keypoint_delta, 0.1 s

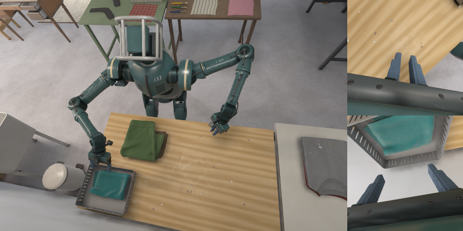R -534 991 163, -22 82 -53, 97 11 -24, 90. L 128 1004 364, -29 94 -20, -38 8 92, 18. Base. Camera 2035, -10 90 43, 99 11 0

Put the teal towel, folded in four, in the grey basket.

R498502521496493492496493489 L500500500500500500500500500 B500500500
